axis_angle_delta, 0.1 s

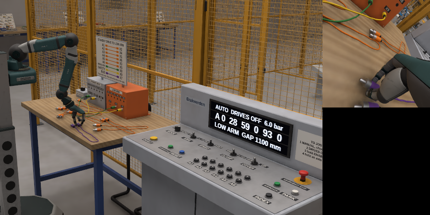R 374 -180 866, -8 -4 -100, 90 -44 -5, 8, tips 15 30 125, 16 61 125, 6 43 74. Base. Camera -905 -2778 1824, 58 76 -28, 80 -60 2

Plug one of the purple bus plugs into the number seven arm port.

position: 0.2 -0.2 0.0; rotation: 0.41 -0.31 -0.85 16.4; gripper: 0.0; thumb: 0.1 1.0 -0.3; index: 0.1 -0.8 -0.2; middle: 0.0 0.0 -0.3
